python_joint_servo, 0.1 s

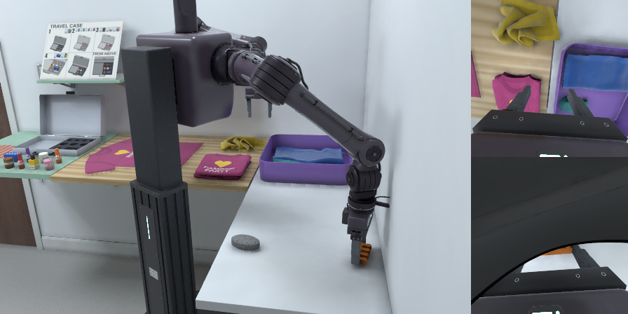R joints 85 128 -125 95 -51 0 128, 72 -612 20, 0 0 -100, -95 -32 0, 87. L joints 108 22 -114 92 -72 16 9, 505 92 202, 0 0 -100, 51 -86 0, 74. Torso joints 780. Base. Camera -859 -1077 645, 68 66 -33, 69 -73 -4
right.servo_j([1.480, 2.238, -2.178, 1.665, -0.891, -0.001, 2.228])
right.gripper.move(0.087)
left.servo_j([1.890, 0.392, -1.996, 1.607, -1.262, 0.281, 0.165])
left.gripper.move(0.074)
torso.move(0.780)
base.move(0.000, 0.000, 0.000)

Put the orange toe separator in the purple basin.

right.servo_j([1.447, 2.274, -2.087, 1.754, -0.949, -0.023, 2.218])
right.gripper.move(0.085)
left.servo_j([1.888, 0.393, -1.997, 1.606, -1.260, 0.279, 0.165])
torso.move(0.781)
